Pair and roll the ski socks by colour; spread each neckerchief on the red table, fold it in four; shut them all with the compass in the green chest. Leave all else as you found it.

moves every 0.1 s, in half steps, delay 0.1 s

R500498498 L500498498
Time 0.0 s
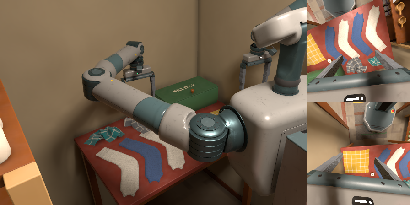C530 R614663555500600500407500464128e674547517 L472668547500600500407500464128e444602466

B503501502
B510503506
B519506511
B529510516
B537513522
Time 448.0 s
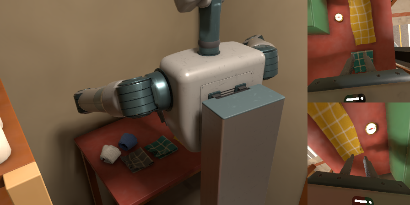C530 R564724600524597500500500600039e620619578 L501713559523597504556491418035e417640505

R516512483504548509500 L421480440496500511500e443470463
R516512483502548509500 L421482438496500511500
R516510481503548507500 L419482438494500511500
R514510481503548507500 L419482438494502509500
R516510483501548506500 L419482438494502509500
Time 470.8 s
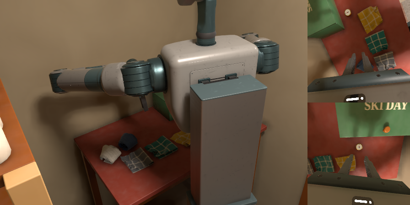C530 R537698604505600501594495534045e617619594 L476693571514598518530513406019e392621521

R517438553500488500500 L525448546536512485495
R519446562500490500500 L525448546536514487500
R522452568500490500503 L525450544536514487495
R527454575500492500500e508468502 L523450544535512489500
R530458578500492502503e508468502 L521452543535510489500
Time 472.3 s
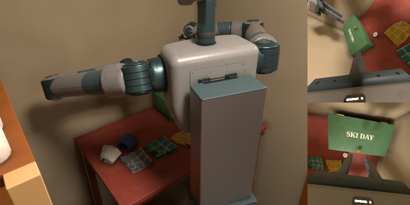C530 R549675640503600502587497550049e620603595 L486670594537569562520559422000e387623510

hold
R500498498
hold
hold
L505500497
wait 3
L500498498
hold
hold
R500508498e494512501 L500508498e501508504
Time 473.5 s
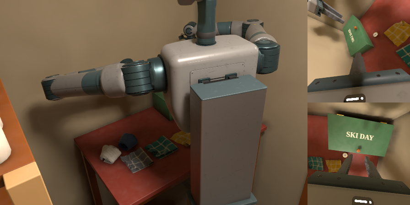C530 R549675641503600502587496550049e620603595 L486670594537569562520560422000e387624510

R502524498e494528501 L502522498e501524504
R502544498e494548501 L502542498e501542504
R502558498e494560501 L502558498e502558502
R500568498e494568501 L500568498e502566500
R500566498e494566501 L500568498e502566500
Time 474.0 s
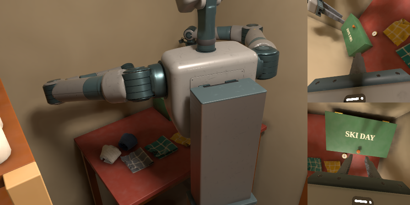C530 R549683641503600502587496550049e620609595 L486678594537569562520560422000e387629511

R501562496e494566501 L500562498e502564500
R503554497e494560501 L500554498e502558502
R503540497e494552501 L503540497e501548504
R502522498
hold
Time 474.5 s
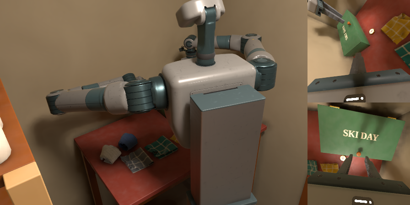C530 R549695641503600502587496550049e620621595 L486690594537569562520560422000e387642510

R500500498 L500500498
hold
hold
hold
R500502498
R502512498
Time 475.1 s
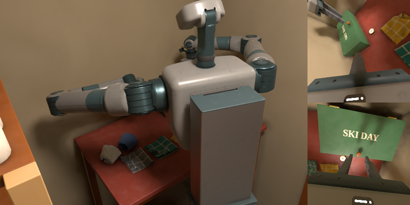C530 R549695641503600502587496550049e620623595 L486690594537569562520560422000e387643510

R503524497500500502497
R503540497
R503548497498500502497
R502552498
R502552498
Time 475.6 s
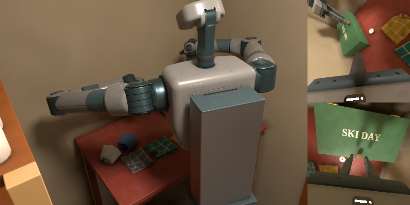C530 R549701640502600502587497550043e620626595 L486690594537569562520560422000e387643510

R502546498500498502500
R502538498
R502524498
hold
hold
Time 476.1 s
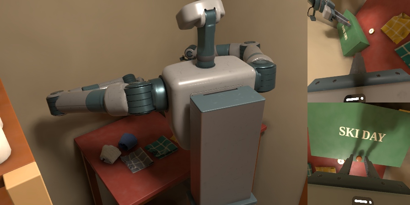C530 R549710641502600501586498550043e620631595 L486690594537569562520560422000e387643510

hold
R501498496500500500496
hold
hold
R502498498500500500496
hold
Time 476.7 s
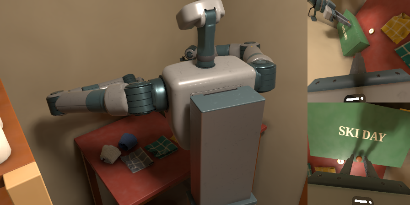C530 R549711640502600501586498550039e620632595 L486690594537569562520560422000e387643510

R502498498500500500496
R500498498
R500498498502500500496
hold
R500498498500500500496
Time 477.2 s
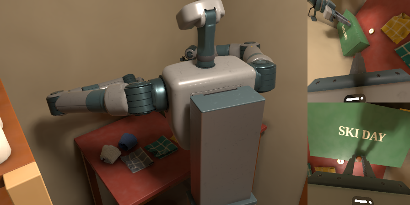C530 R549711641502600501586498550027e620632595 L486690594537569562520560422000e387643510

hold
R500498498500500500496
hold
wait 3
R500492498 L504498501
R498488500 L505498503502500500500
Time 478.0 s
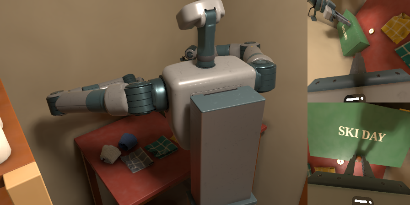C530 R549711641502600501586498550024e620632595 L486690594537569562520560422000e387643510

R498480502 L507496506
R498474502 L507496506
R495466505 L507496506502500498500
R494462507 L507496506
R494456509 L507498508
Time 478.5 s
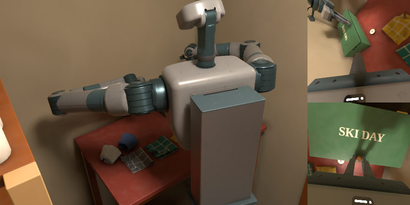C530 R549707641502600501586498550024e619630595 L488690595538568563520560423000e388644512

R491452512 L509496508502500498500
R490448516 L508496510
R488448518 L510496510502500498500
R485448521 L510496512
R484450525 L512496513502500498500
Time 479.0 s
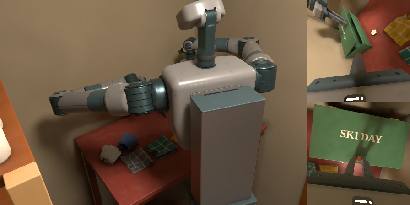C530 R548699643502600500586498550024e617626596 L489690597538567564520561423000e389645513

R482450527 L509496514
R481452531 L509496516
R481454531 L510496521502498500500
R478456534 L511494525
R478460534 L511492533504500499500
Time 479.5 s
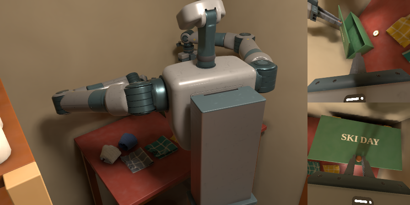C530 R545689648502600500586498550024e612620597 L491689600538566564521562424000e391645516

R478464534 L510490541
R478468536 L510490549
R478470536 L509490553502498500500e521490537
R478476534 L508490557502498500500
R481480531 L508490557504498501500
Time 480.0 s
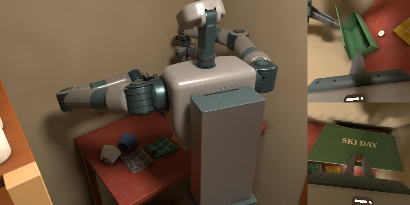C530 R541680656502600500586498550024e603616598 L493687610538565566521563425000e394645521

R482484529 L507488555
R482486525 L507490551
R485490521 L505490542
R488494518 L505492536502500500500
R491498512 L504494521
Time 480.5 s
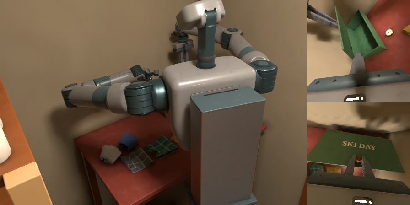C530 R538676661502600501586498550024e595613598 L494686621538564567521564426000e398644528

L502496511
hold
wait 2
L507498506
L516496512
L524492520
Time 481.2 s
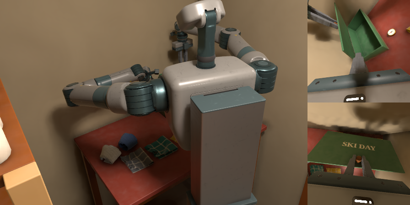C530 R537675662502600501586498550024e593613598 L495685623538564567521565427000e399644529

L529490525502498500500
L531490527
L533490528
L533490528e533492536
L531490525502500500500
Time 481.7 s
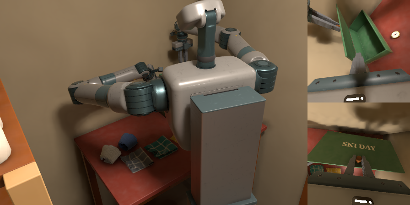C530 R537675662502600501586498550024e593613598 L500684628537563568522565427000e405644535

L526490522
L523490517
L514494511
L507496506
hold
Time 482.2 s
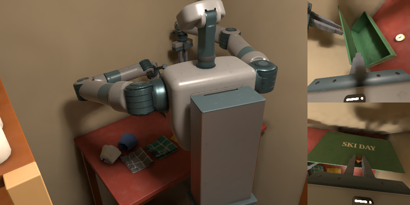C530 R537675662502600501586498550024e593613598 L506682633537563568522566428000e410643540

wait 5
L498500500
hold
hold
R498506500500500502504
hold
R498506500500500502516
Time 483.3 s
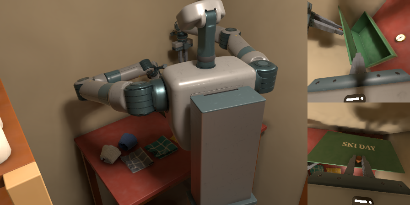C530 R537675662502600501586498550024e593613598 L506682633537563569522566428000e410643540

hold
hold
hold
R503496495502500500510
hold
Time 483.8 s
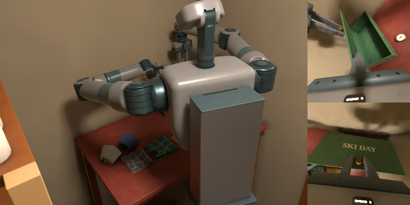C530 R536676663501600500586499550050e593613598 L505682634537563568522566428000e410643540

hold
hold
R501492496
R501480496
R501462496502500500500
R503442495503500503500
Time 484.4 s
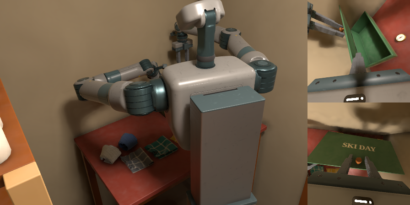C530 R537676662501600501586498550050e593613598 L506682633537563569522566428000e410643540

R504432493505500503500
R506428493
R507436485
R511446476502500500500
R515456458502500498500
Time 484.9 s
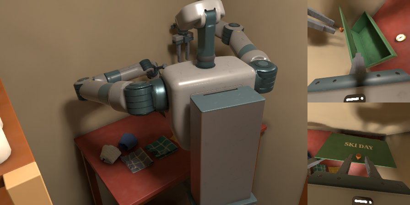C530 R537664662500600504586498550050e596606597 L506682633537563569522566428000e410643540

R519460441503500497500
R523466433
R520472435501500496500
R517480448
hold
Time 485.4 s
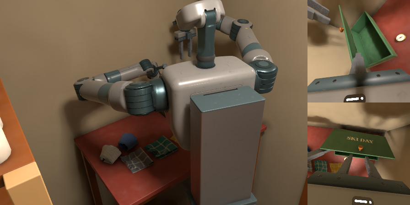C530 R541655651501600506586496550050e607602596 L506682633537563569522566428000e410643540

R505494485
hold
R501498496500500500500
hold
hold
R501512484498500498500 L500494502502500502500
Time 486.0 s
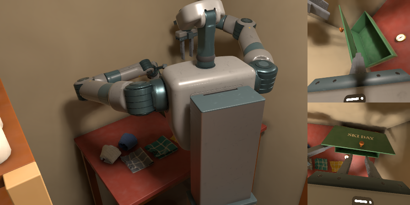C530 R542654648502600506586495550050e610602596 L506682633537563569522566428000e410643540

R503528468495500497503 L496490507502498502500
R504544452493500494500 L493484513503498503500
R506552444491500494500 L490480516505498503500
R506558436489498494500 L490478516505498503500
R507562432487498493500e508528502 L488478518505498503500
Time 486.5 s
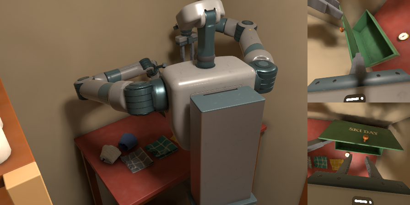C530 R542661641505600502586494550053e612605596 L504680636535562570521568429000e410642541

R507564430487498493500 L488478520507496504500
R507566428489498494500 L487480522507496504500
R506568426489498494503 L487480524507496504500
R508570426491498494500 L484480525507498504500
R507568428493500496500 L484480527509498504500
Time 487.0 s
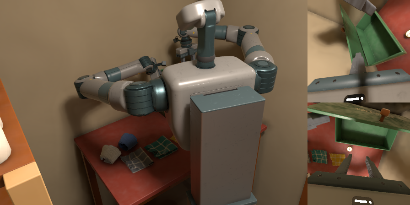C530 R544675626510599495585494552056e615611596 L502676640532560573521571433000e410641542

R507566430495500497500 L482480529510498502500
R505564429496500499500 L484482527510496502500
R503564429496498499500 L484482525510496502500
R501566429498498502500 L485486523507496504500
R504570427 L485486523507496504500
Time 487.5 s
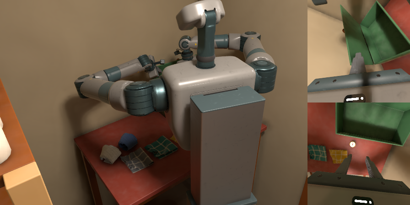C530 R545689612512599492585494553056e619619596 L498673646530556577521575438000e411640542

R502572425499498504500 L485488523507498504500
R502572423 L485490521507498504500e505494505
R500572424497498503500 L488490520505498503500
R500570424 L488492518505496503500
R500570426497498503500 L488492516
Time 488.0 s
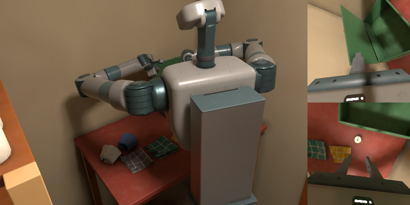C530 R545704597510599491584496554056e622628594 L495671651527553580520578441000e411640543

R501568429499498504500 L490494516505498503500
R501566431 L491494514
R500562433499498504500 L494496511
R499556438 L494496509502498500500
R499550447499498504500 L494496507502498500500
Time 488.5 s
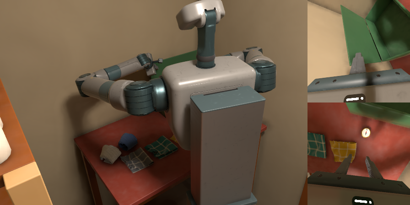C530 R545717585509599491583498555056e623638593 L494671654526552582520580443000e412639543

R500544453 L495496505
R500536461 L497496503
R500522473500500502500 L498496502502500500500
hold
R501502494
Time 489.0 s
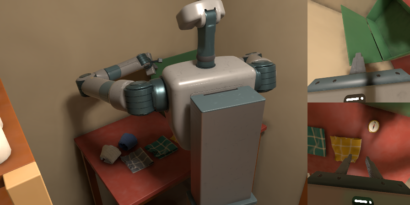C530 R545726575507599490583500556056e624645591 L493670656525551582520581444000e412639544

R501500496
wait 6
L498496498
L498496502
L495496503
L494496507
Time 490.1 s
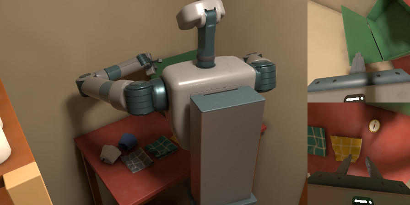C530 R545727575507599490583500556056e624646591 L493670656525551582520581444000e412639544

hold
L497498505
L498498502
hold
L501498494
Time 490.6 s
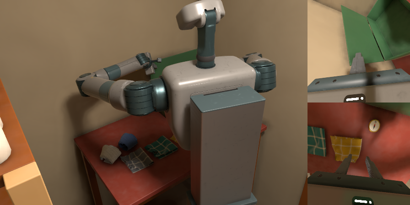C530 R545727575507599490583500556056e624646591 L492670658525551582520581444000e412639544

L504498489498500500500
L508500483
L513500478496500501500
L513500476496500501500
L513500478494500501500
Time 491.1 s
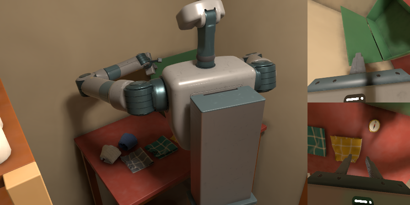C530 R545727575507599490583500556056e624646591 L492670656525552582520580443000e412639544

L507500485496500499500
hold
hold
hold
hold
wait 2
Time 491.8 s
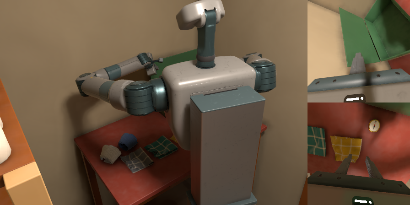C530 R545727575507599490583500556056e624646591 L494671653525554581520579442000e412639544

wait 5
L497496485497498497500
L493494474493496494510
L488492461488494491508
L485490454486492491500
L482490451484490488500
L481490447484490488507e475480482
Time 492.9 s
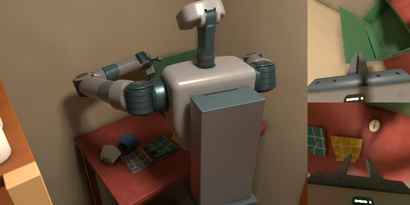C530 R545727575507599490583500556056e624646591 L492670647525557578526574437006e410638542

L479490444482488488500e477484483
Re497494503 L480490442480488488506e476482480
L480492440480486488500e478488481
L481492438478486487504
L481494437478486487500
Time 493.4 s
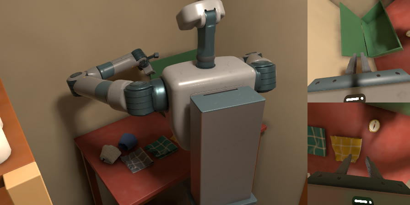C530 R545727575507599490583500556056e624645591 L488668636524565572538562432021e404635538

L481494437478484487500
L481498435478484487500
L483502435476482487505
L482506433477480485500
L485510429475478484500
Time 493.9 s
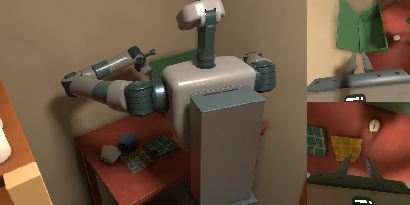C530 R545727575507599490583500556056e624645591 L484668625523572565550549428026e400633533

L484516425473476484500
L484520421470476485505e482494480
L485524419470474485500
L485526417468472487500
L485530417468470487500
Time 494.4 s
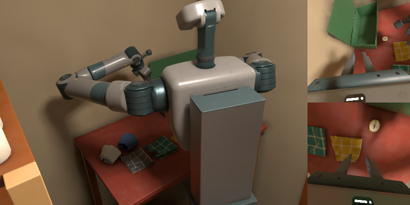C530 R545727575507599490583500556056e624645591 L480672608521582553568527432031e396632528

L486532415468470487504
L486536415468468487500
L488536415468468489500
L489538418470468489500
L489538418469468491504
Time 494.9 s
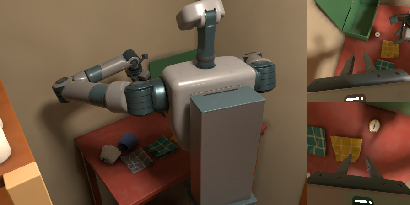C530 R545727575507599490583500556056e624645591 L477679591519590539584506445035e393634524

L489540420471466494500
L491540420471466494500
L492538425472468496500e491508486
L491538427472468496503
L492540431474468496500
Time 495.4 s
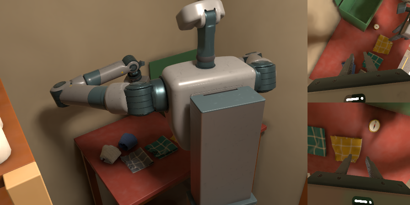C530 R545727575507599490583500556056e624645591 L475688575517596524594492467042e391637520

L492542431474468496500
L494546431476468499500
L494548431476466499503
L495554429475466501500
L495556429475466501500
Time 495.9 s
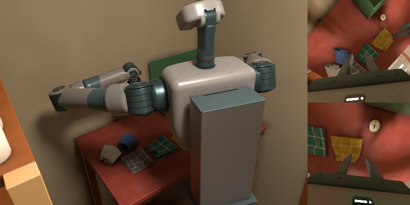C530 R545727575507599490583500556056e624645591 L474697561515598511599486492045e389641516

L495560429475466503500
L496560432475464503500
L496560434476464505500
L497560436476466505503
L497560438478468506500
